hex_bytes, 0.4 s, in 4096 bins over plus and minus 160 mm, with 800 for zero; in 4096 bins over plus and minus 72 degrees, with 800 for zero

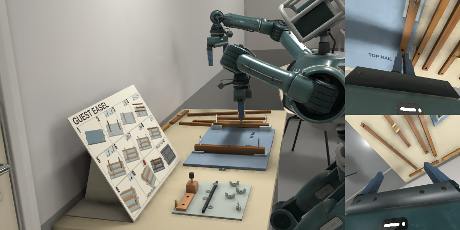R 204 270 1961, 1 100 1, -66 1 -75, 110. L 267 469 1695, 0 100 -1, 30 0 96, 6. Base. Camera 1323, -2 26 97, 100 6 0

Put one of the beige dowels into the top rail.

80080080080080080000082E7FB84F7F5809800FFF800800800
